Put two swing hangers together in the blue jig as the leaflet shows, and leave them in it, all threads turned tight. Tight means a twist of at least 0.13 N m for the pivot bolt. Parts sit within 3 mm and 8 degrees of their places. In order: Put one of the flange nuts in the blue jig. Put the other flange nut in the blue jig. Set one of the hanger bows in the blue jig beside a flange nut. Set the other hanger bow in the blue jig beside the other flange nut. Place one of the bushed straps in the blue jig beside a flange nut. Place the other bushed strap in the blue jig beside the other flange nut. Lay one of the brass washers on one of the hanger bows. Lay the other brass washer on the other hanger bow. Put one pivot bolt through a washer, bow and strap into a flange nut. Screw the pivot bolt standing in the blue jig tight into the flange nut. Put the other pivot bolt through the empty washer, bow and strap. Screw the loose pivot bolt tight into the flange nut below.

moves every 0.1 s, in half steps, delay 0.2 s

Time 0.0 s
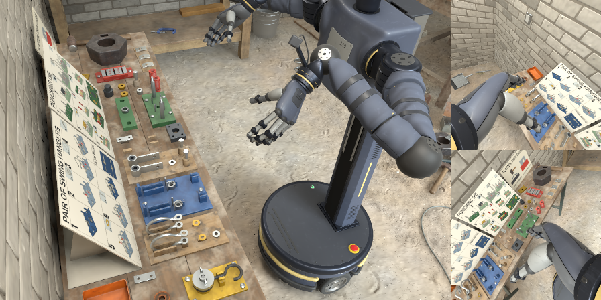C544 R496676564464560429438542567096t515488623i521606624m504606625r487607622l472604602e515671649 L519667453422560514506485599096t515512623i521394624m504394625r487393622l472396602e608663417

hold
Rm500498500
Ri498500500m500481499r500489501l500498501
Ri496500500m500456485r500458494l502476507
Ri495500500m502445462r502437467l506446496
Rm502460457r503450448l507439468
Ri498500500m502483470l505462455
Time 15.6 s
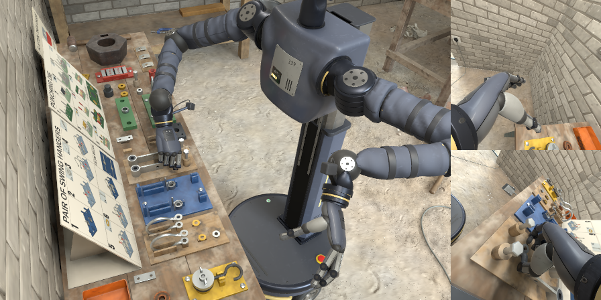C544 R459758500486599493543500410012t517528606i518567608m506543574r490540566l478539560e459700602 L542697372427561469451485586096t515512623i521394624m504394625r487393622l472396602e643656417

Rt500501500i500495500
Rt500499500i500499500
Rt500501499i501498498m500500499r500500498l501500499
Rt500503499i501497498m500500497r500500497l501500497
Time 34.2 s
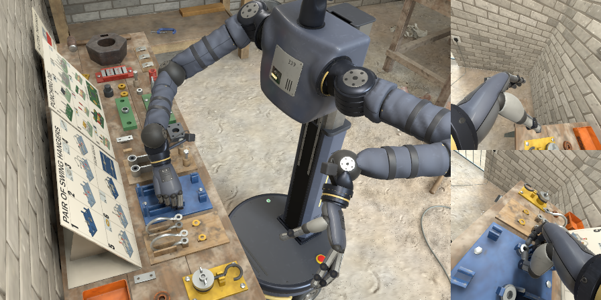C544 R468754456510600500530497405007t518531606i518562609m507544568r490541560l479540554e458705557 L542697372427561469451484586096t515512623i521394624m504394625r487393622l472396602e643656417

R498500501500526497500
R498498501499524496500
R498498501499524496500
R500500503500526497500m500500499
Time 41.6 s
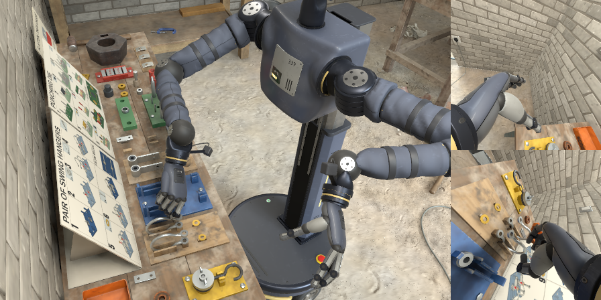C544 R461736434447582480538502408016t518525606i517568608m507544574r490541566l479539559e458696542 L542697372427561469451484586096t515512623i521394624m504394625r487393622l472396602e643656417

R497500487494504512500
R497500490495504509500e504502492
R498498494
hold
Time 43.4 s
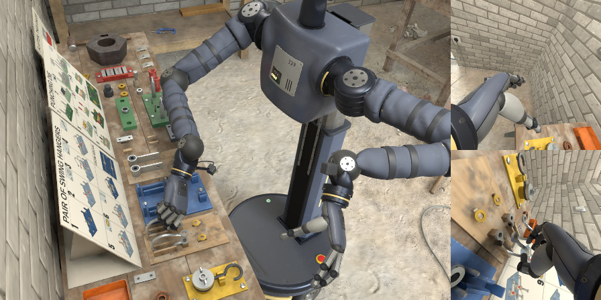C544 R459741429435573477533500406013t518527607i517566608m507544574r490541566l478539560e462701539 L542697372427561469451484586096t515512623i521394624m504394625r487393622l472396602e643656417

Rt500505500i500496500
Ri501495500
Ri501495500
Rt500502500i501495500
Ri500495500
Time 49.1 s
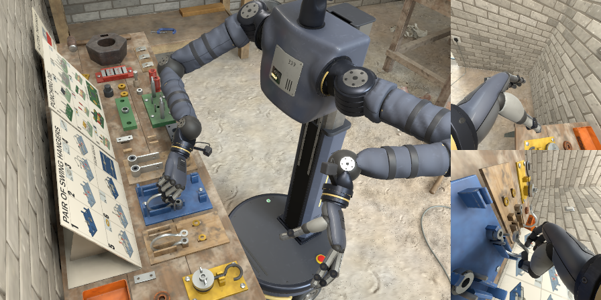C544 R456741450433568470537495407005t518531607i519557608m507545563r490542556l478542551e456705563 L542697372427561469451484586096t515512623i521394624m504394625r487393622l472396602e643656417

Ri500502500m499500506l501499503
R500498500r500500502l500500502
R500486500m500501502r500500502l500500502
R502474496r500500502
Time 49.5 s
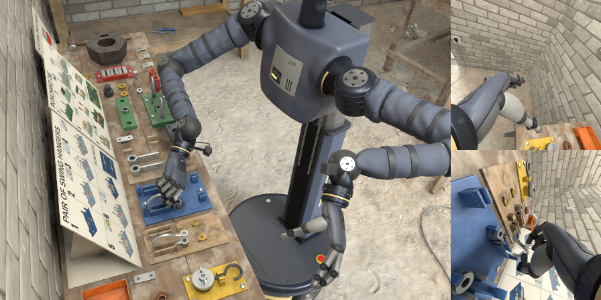C544 R456741450433568470537495407013t518527606i517566608m506543572r490541561l478540556e456705563 L542697372427561469451485586096t515512623i521394624m504394625r487393622l472396602e643656417

R506466478502500499500m500500501r500500502
R512466453503502498500r500500502l501500501
R515474431504502499500r500500502
R519486417504502499500e517482411
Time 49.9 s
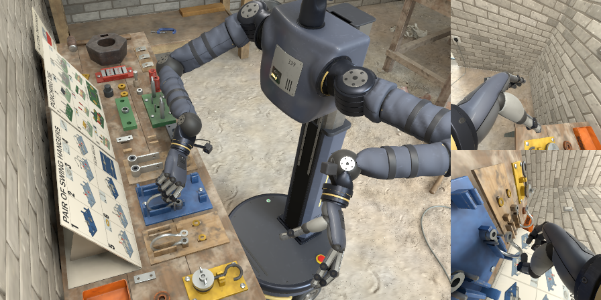C544 R457737448434569470537495407013t518527606i518566608m506544574r490540564l478540558e455703561 L542696373427561469451485586096t515512623i521394624m504394625r487393622l472396602e643656417

R519492417503502498500l500499501
R518496425503502498500
R515502438503502498500
R511504446
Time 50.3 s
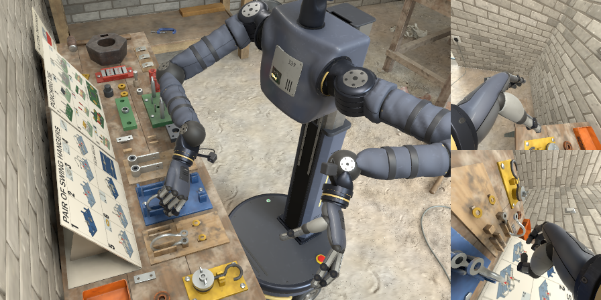C544 R460733432434570473535497406013t518527606i518566608m506543574r490540566l479539559e459699543 L542697372427561469451484586096t515512623i521394624m504394625r487393622l472396602e643656417

R510506454502500499500
R509508463
R506506472500500500500
R504504482
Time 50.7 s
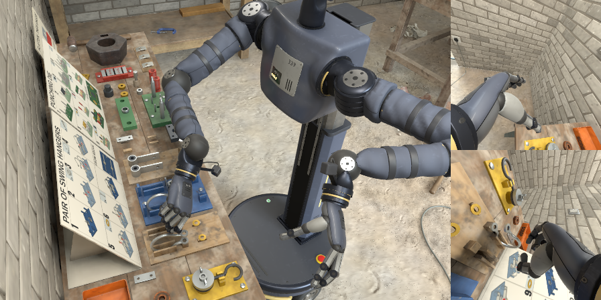C544 R463734420435572476534499406013t518527606i518566608m506543574r490540566l478539560e465698531 L542697372427561469451485586096t515512623i521394624m504394625r487393622l472396602e643656417

R504502492500500500500
hold
R500500500
hold
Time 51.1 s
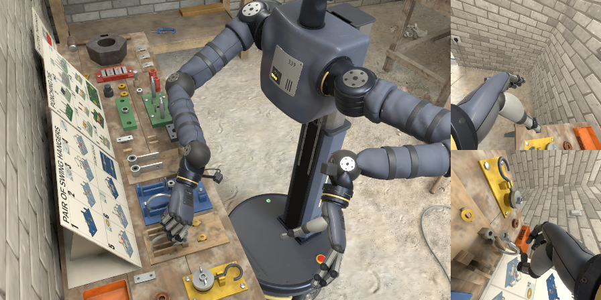C544 R464735415435572476534499406013t518527606i518566608m506543574r490540566l478539560e467697527 L542697372427561469451484586096t515512623i521394624m504394625r487393622l472396602e643656417

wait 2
R500508500e498492497
R498518501503502500500e499490496
R497522500e501492494
R500522500e500496497
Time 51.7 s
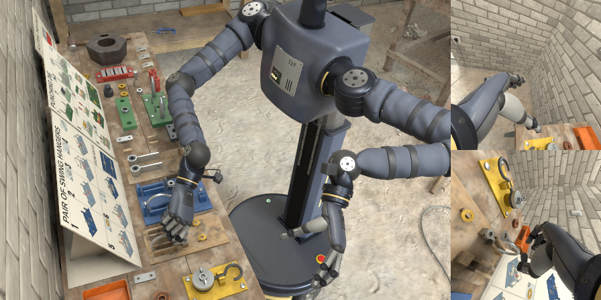C544 R464736415435572476534499406013t518527606i518566608m506543574r490540566l478539560e467697526 L542697372427561469451485586096t515512623i521394624m504394625r487393622l472396602e643656417

R500518500
R500514500
hold
hold
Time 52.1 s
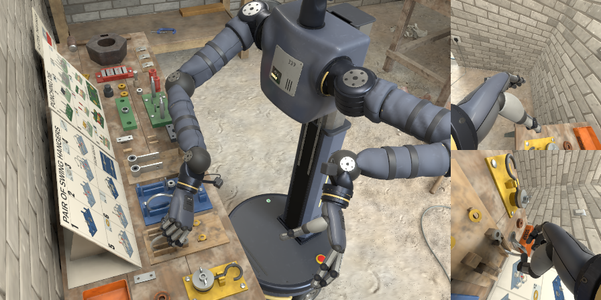C544 R463740415435572478533500406013t518527606i518566608m506543574r490540566l478539560e467696526 L542697372427561469451484586096t515512623i521394624m504394625r487393622l472396602e643656417

hold
R498500501t500505500i500495500
hold
Ri501495500
Rt500502500i501494500
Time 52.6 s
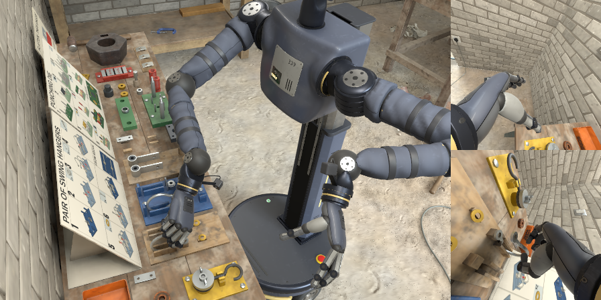C544 R463741415435572477533500406011t518528606i517566608m506543574r490540566l478539560e468697526 L542697372427561469451484586096t515512623i521394624m504394625r487393622l472396602e643656417

hold
Rt500502500i500494500
Rt500503500i500494500
Rt500503500i501494499
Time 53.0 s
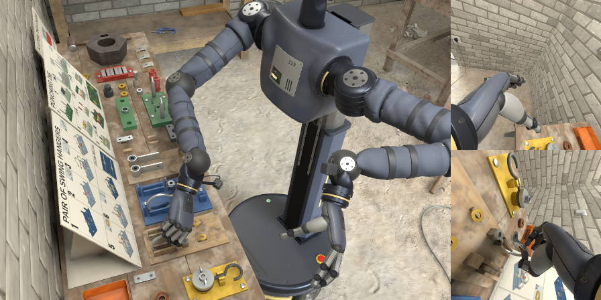C544 R463741415435572477533500406003t518533606i519558608m506543574r490540566l478539560e468697526 L542697372427561469451484586096t515512623i521394624m504394625r487393622l472396602e643656417

Rt500500499i500499499
Rt500501499i500498498l500500499
Rt501504498i501496497m500500497r500500497l501501498
Rt501505497i501494496l501501497
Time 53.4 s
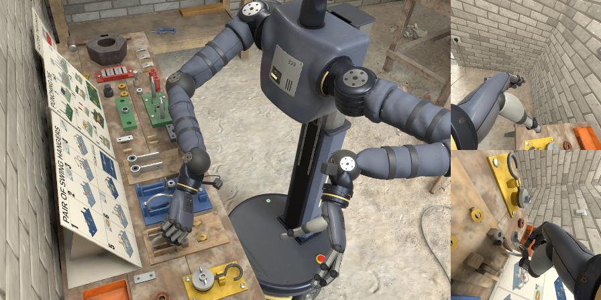C544 R463741415435572477533500406000t517534606i519555608m506543574r490540566l478539560e468697526 L542697372427561469451484586096t515512623i521394624m504394625r487393622l472396602e643656417

R501492502m500500497r500500497
R501480502t500506497i501494497m500500497r500500497l501500498
R500470500t500506498m500500497l500500498
R500468500m500500497r500500497l500500498
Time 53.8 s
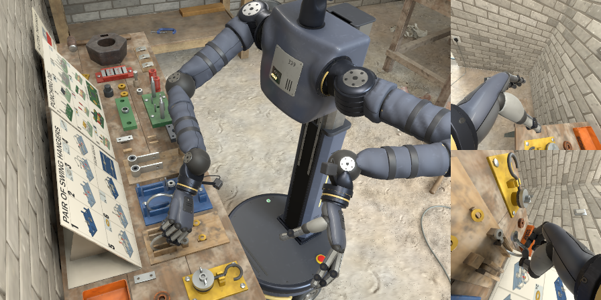C544 R463741415435572478533500406000t518535605i519553607m506543571r490540563l479540557e468696526 L542697372427561469451484586096t515512623i521394624m504394625r487393622l472396602e643656417

R499464511m500500497l500500498
R493458530m500500497r500501497l500501498
R487448548
R482440562m500500497r500501498l500501498
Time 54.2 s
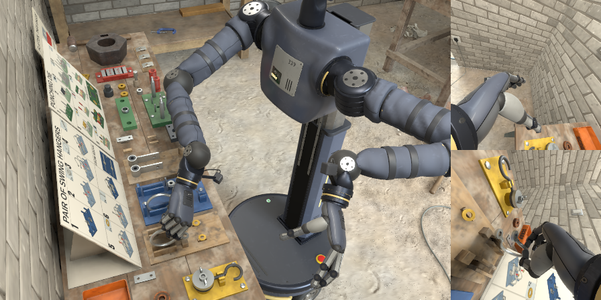C544 R463734416435572477533500406000t518535606i519553608m506544567r490540560l479540554e466694526 L542697372427561469451484586096t515512623i521394624m504394625r487393622l472396602e643656417

R479436571e454470561
R480444579499500498500m500501498r500501498l500501498e454470571
R479458584
R477478591500500500500
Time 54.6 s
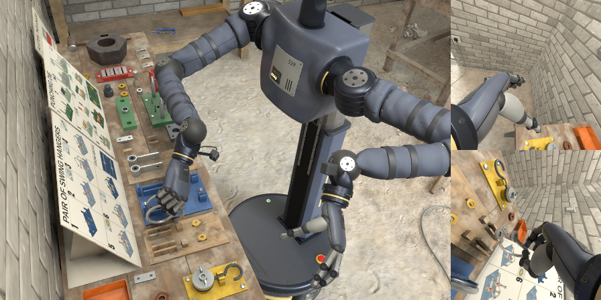C544 R460722428435572477533500406000t518535606i519553608m506544564r490541557l478541552e457689537 L542697372427561469451484586096t515512623i521394624m504394625r487393622l472396602e643656417

R475500595
R477520591500500500500
R480534579
R483544566
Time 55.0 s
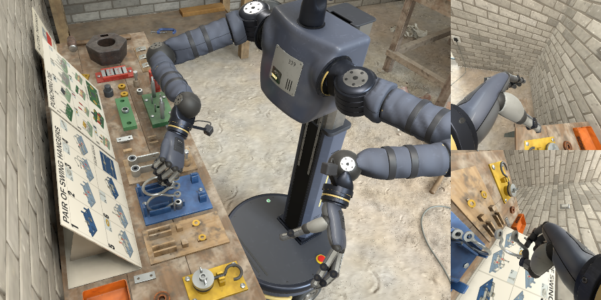C544 R456717447435572476534499406000t518535606i519553608m506545563r490542556l478542551e450687555 L542697372427561469451484586096t515512623i521394624m504394625r487393622l472396602e643656417

R486546554500502500500
R487542545
R489534539
R493528533500500500500
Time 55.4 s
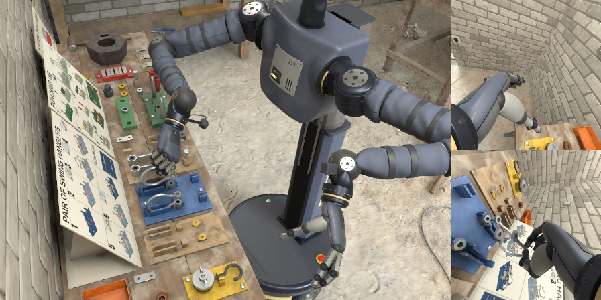C544 R452725462435572476533498406000t518535606i519553608m506545563r490542556l478542551e449691572 L542697372427561469451484586096t515512623i521394624m504394625r487393622l472396602e643656417

R494522525e502502529
R496516518e500498520
R497508510
R499504506
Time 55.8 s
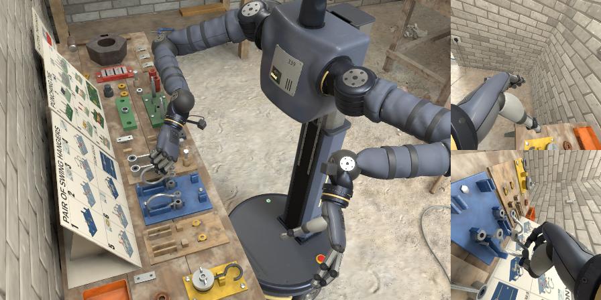C544 R450732469435572476533498406000t518535606i519553608m506545563r490542556l478542551e451693580 L542697373427561469451485586096t515512623i521394624m504394625r487393622l472396602e643656417

hold
hold
hold
R500500500
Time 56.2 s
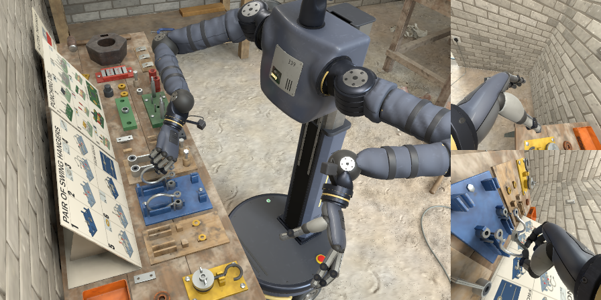C544 R450733471435572476533498406000t518535606i519553608m506545563r490542556l478542551e451693581 L542697372427561469451484586096t515512623i521394624m504394625r487393622l472396602e643656417

hold
hold
hold
R499504498497496500500
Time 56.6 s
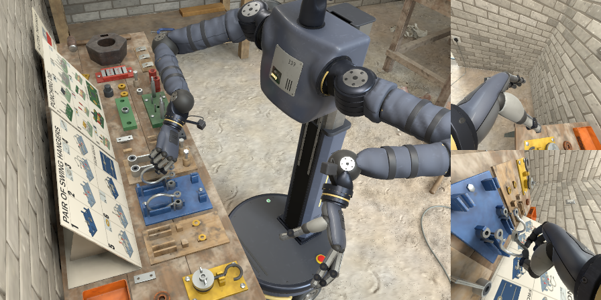C544 R450733471435572476533498406000t518535606i519553608m506545563r490542556l478542551e451693581 L542697372427561469451485586096t515512623i521394624m504394625r487393622l472396602e643656417

R498508497496494501500
R496508498497494502500
R499506498498496501500
hold
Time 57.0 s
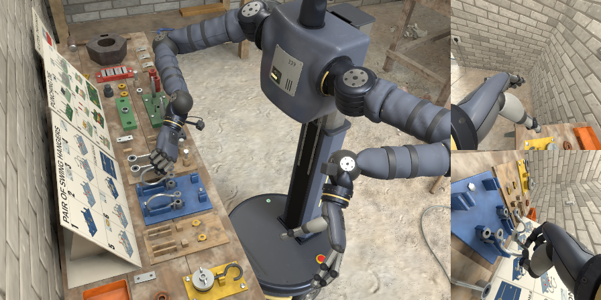C544 R449734470435571473535497406000t518535606i519553608m506545563r490542556l478542551e451694582 L542697372427561469451484586096t515512623i521394624m504394625r487393622l472396602e643656417

R500502500
R500510500
R500520500
R500526500
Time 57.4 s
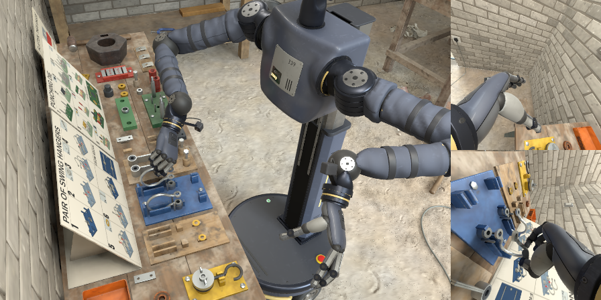C544 R449735470435571472537497407000t518535606i519553608m506545563r490542556l478542551e451695583 L542697372427561469451484586096t515512623i521394624m504394625r487393622l472396602e643656417

R500524500
R500516500
R500510500
hold
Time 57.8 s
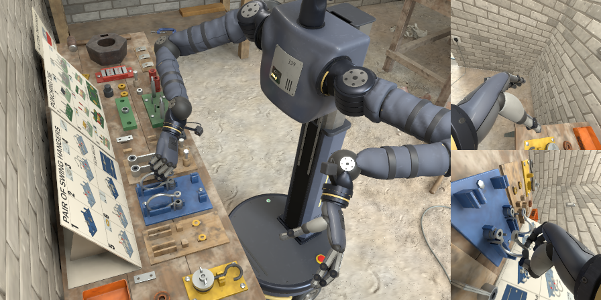C544 R449740470435571472537497407000t518535606i519553608m506545563r490542556l478542551e452697583 L542697372427561469451485586096t515512623i521394624m504394625r487393622l472396602e643656417

hold
R501500502
hold
Rt501504498i501495498r500501500
Rt500501499i500498499
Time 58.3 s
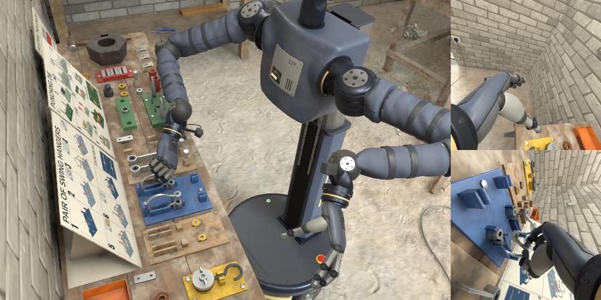C544 R449741470435571472537497407000t517535606i519553608m506545563r490542556l478542551e453698583 L542697372427561469451485586096t515512623i521394624m504394625r487393622l472396602e643656417

Rt500499500i500501500r500499500
Rt500498500i500502500r500499500
Rt500496501i500503499
Rt500495501i499504499
Rt499492500i498511499m500499505r500499502l500498504
Rt500496500i499509500m500498507r500499506l500499503
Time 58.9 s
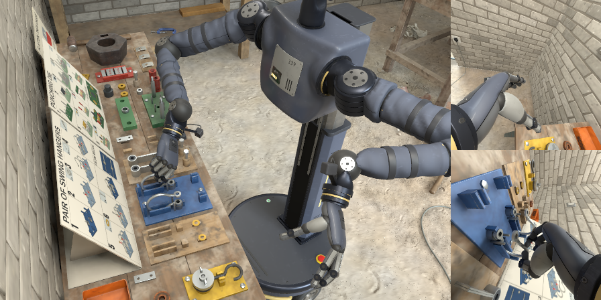C544 R449741470435571472537497407004t518532606i519556608m506545563r490542556l478542551e453698583 L542697372427561469451485586096t515512623i521394624m504394625r487393622l472396602e643656417

Rm500499507l501498506
Rm500500506l501500503
R500498500m500501504r500500502l500500503
R500486500r500500502l500500502
